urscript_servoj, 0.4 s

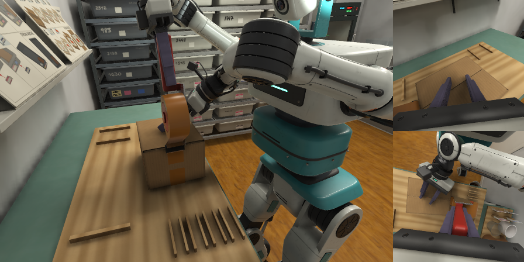R joints 128 23 -94 79 -49 99 66, 423 -61 349, -7 18 -98, 9 98 18, 22. L joints 111 -7 -102 110 -129 70 100, 415 -194 172, 65 -42 -63, -54 -84 0, 44. Torso joints 353. Base. Camera 572 482 488, -33 -83 -45, -92 38 -3
servoj([2.2279, 0.4077, -1.6385, 1.3817, -0.8487, 1.7350, 1.1546]) # right
rq_move(211) # right
servoj([1.9406, -0.1254, -1.7797, 1.9224, -2.2475, 1.2140, 1.7461]) # left
rq_move(168) # left
set_torso([0.353])
set_base([0.000, 0.000, 0.0000])

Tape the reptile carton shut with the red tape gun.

servoj([2.2301, 0.4824, -1.6319, 1.4065, -0.8482, 1.7664, 1.1220]) # right
rq_move(255) # right
servoj([1.9335, -0.1301, -1.7858, 1.9152, -2.2370, 1.2071, 1.7394]) # left
set_base([0.000, 0.000, -0.0002])
